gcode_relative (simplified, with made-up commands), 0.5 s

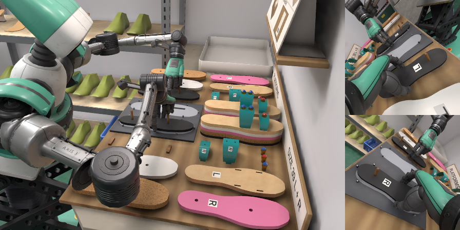R 449 41 35, -2 0 -100, 29 96 -1, 62, tips 15 9 124, 24 85 126, 6 87 125, -10 43 55, -22 42 51. L 506 278 33, 0 0 -100, 28 96 0, 64, tips 15 -8 125, 23 -86 126, 6 -89 125, -10 -42 57, -22 -41 52. Base. Camera 434 -835 581, 6 86 -51, 100 -7 0

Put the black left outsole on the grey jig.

T1 G91 G1 X0.0 Y0.5 Z1.3 A0.0 B0.0 C0.0 S77.6
T1 M100 (thumb) -0.7 -11.0 0.0
T1 M100 (index) 0.2 10.2 -0.7
T1 M100 (middle) 0.1 11.3 0.2
T1 M100 (ring) 0.1 -1.9 3.9
T1 M100 (little) -0.5 -1.6 2.6
T2 G91 G1 X-6.8 Y-30.0 Z28.2 A0.0 B0.0 C0.0 S48.3
T2 M100 (index) 0.2 1.0 0.0
T2 M100 (ring) 0.2 -1.8 -0.6
T2 M100 (little) -0.7 -1.8 -1.9
